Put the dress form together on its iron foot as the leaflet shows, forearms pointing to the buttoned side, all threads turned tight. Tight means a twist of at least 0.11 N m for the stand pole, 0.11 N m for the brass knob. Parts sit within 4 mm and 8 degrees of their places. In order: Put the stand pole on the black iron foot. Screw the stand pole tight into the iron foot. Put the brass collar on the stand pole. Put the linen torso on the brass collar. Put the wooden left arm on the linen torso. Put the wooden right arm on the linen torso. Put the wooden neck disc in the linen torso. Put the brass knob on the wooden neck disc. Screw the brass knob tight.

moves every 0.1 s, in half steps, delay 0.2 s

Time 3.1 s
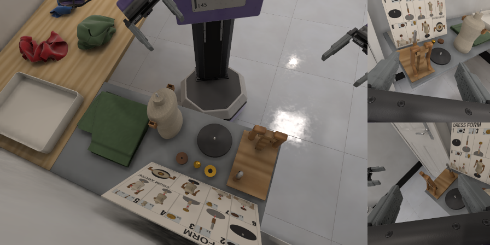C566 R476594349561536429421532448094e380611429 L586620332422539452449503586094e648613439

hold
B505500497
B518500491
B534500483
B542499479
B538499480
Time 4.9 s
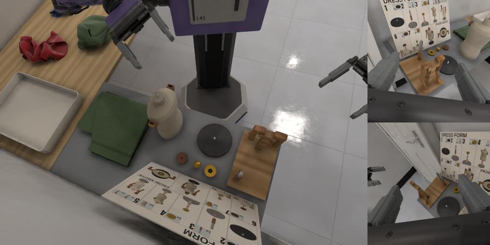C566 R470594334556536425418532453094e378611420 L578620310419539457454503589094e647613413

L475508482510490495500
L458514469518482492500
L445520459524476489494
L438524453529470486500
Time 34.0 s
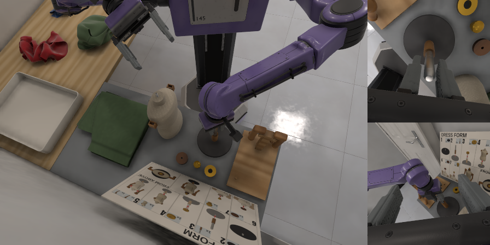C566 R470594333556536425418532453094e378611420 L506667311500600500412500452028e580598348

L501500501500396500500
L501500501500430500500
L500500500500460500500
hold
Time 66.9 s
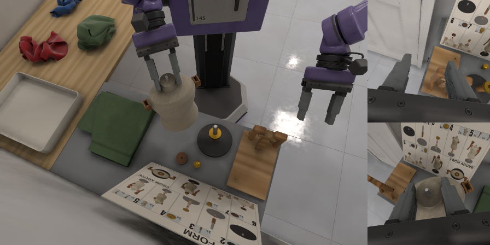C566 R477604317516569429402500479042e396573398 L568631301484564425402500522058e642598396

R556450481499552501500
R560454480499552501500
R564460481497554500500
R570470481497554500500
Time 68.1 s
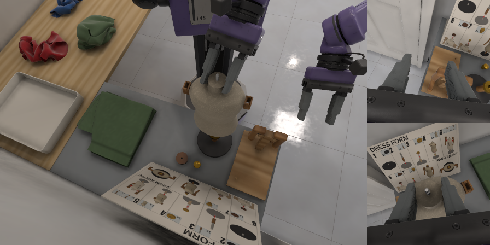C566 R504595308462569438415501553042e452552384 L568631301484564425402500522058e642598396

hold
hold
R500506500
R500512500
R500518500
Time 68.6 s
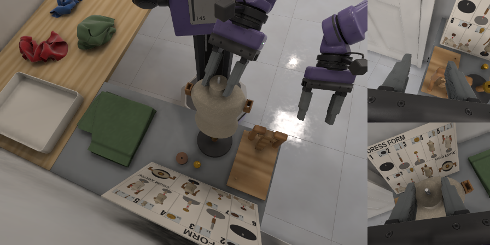C566 R504597308459568439417500556042e454552384 L568631301484564425402500522058e642598396

R500520503
R500524503
R500528503
R500538503
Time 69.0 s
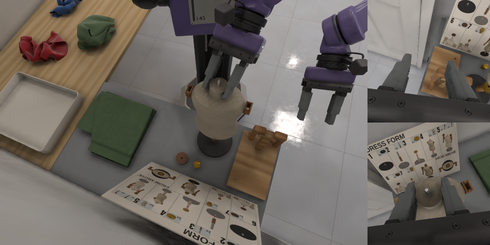C566 R504599308459568439417500556042e454553383 L568631301484564425402500522058e642598396

R499550501
R500562500
R500564500
R501556501
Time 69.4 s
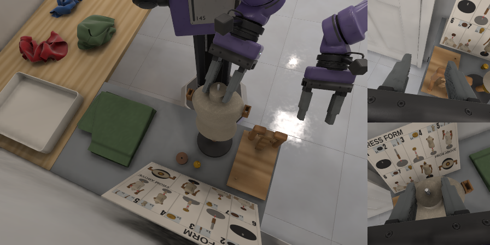C566 R504605308459568439417500556042e453554381 L568631301484564425402500522058e642598396

R501542501
R500526503
R500512503
hold
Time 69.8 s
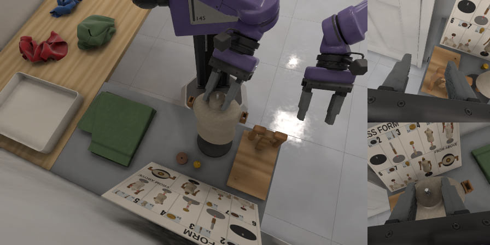C566 R504614308459568439417500556042e454556378 L568631301484564425402500522058e642598396

hold
hold
hold
R500502500501500499516
hold
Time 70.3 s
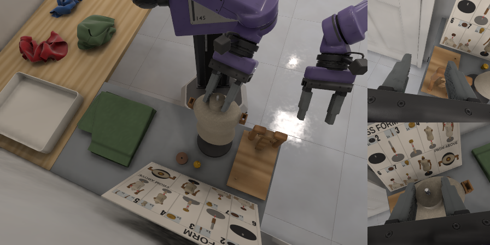C566 R504616308459568439417500556042e454557377 L568631301484564425402500522058e642598396

hold
L500500500
R500488503 L497500500501504499500
R504468507 L492502500501510499500
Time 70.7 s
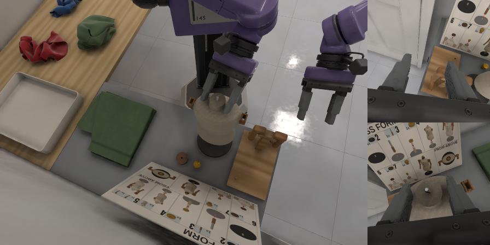C566 R504616308460569439417500556058e453557377 L568631301484564425402500522058e642598396

R508444512 L482504499501520496500
R510426515 L473508500504532493500
R503424517 L466510501505542491497
R492434514 L463512501505548488500
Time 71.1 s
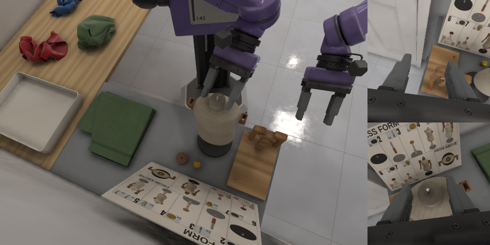C566 R505611309460569440417500556058e453556378 L567631301480565427404501527058e642598396

R465452511499500501500 L463512501505550488497
R431474507 L462512503505552488500
R397496502 L463510504507552487500
R371516497499498501500 L463510504507554487500
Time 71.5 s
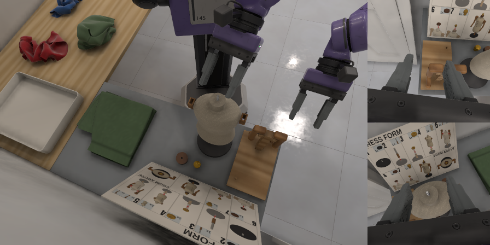C566 R503601311460568439417500556058e452553383 L562633301467569435414506550052e641598394

R357532495499498501500 L466510504507554487495
R351546492497496503500 L466510504507554490500
R351554492 L469510504507554490497
R353558491 L469512507507554490500
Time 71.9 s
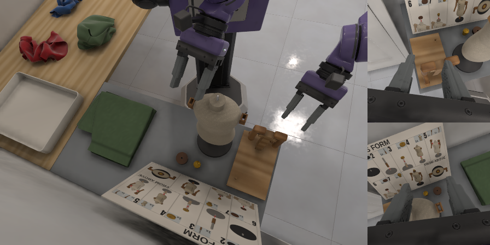C566 R484603311460567438416501555058e437552386 L556635302456574449431509572047e639596391

R354562489499498501500 L470510505505554488500
R354566489499498501500 L469510507507554487500
R357570489497496503500 L470512505507552487495
R360572489 L470512505507552487500
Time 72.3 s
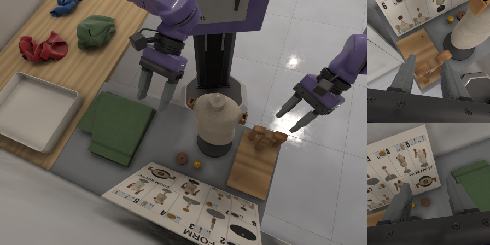C566 R461612309460566437416500554058e418557390 L552637302448578465455509589044e636594386

R365572489 L472512507505552488500
R375570490499498501500e424562544 L473512505505554488500
R396562491499498501500e439556536 L475512507505554488500
R419550493 L475514507507554487500
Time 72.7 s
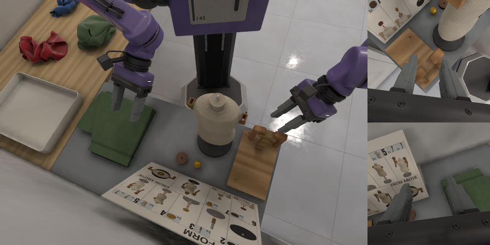C566 R440623307461565435415500552058e402567396 L547639303446583483481508598039e631592379

R447536495 L473514508507552487500
R470520497 L475518507507552487500
L475518507507550490500
L480520506507546490500
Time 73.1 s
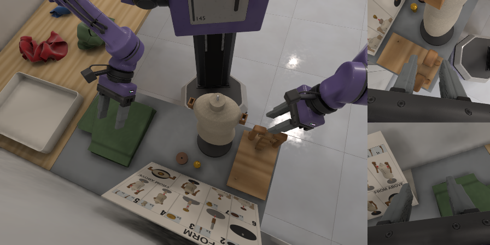C566 R428630306461565435414500551058e394574401 L543641304450586500510505599039e624590371

L483520506505538491500
L489520506503526494500
L493518504501516496500
hold
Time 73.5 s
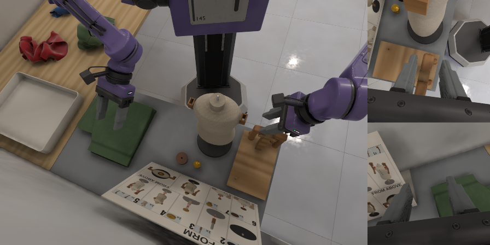C566 R427631306461565435414500551058e393575402 L540644305456589514533501594039e616590364

hold
hold
hold
L494512500
L490526502
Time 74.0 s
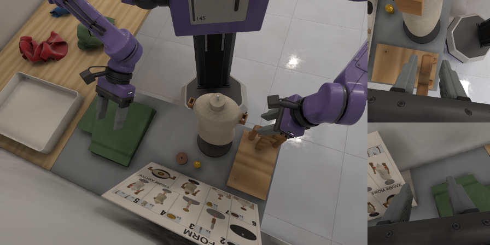C566 R427631306461565435414500551058e393575401 L540646306458589517538500593039e614590363

L486542503
L486550503
L487548505
L490538505
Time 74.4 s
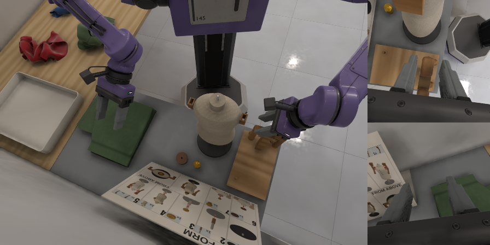C566 R427631306461565435414500551058e393575401 L538650306458589517538500593039e613591362

L493524504
hold
hold
L500502500
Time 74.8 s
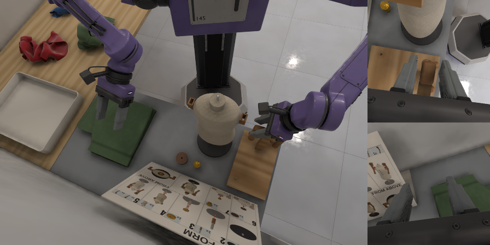C566 R427631306461565435414500551058e393575401 L537655306458589517538500593039e613593361

hold
L500500500500500500462
hold
hold
L500500500
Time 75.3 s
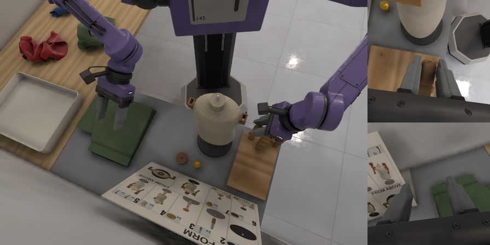C566 R427631306461565435414500551058e393575401 L537656307458589517538500593024e613594361

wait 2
L500478500
L500458500
L497442506
L495436514
L488434536
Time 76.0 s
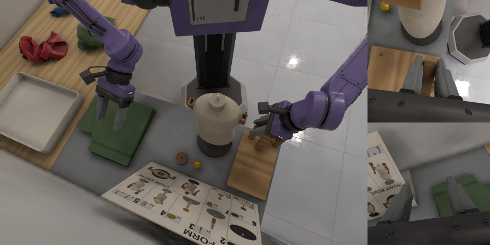C566 R427631306461565435414500551058e393575401 L537654306458589517538500593023e613593361

L478428556
L460422581501500501500
L444416595
L426416600
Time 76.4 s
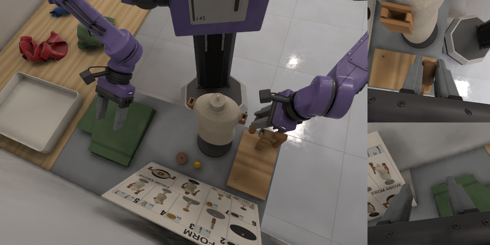C566 R427631306461565435414500551058e393575401 L535644310458589517538500593023e614589364

L410418596501502501500
L393426586
L378432572502500504500
L366440556
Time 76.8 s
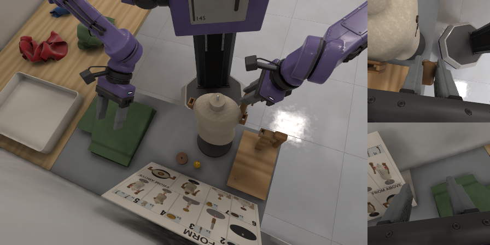C566 R427631306461565435414500551058e393575401 L525631324458589517537500593023e615583367

L360446539
L362454522
L373460507500500503500
L397470499e407480482
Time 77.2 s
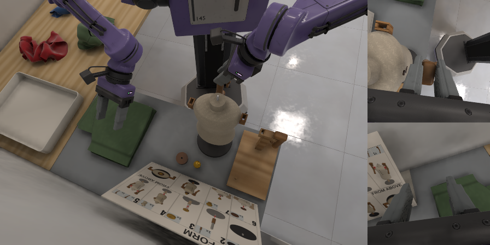C566 R427631306461565435414500552058e393575401 L506621334457589517538500593023e604577364

L422478496
L453486495
hold
hold
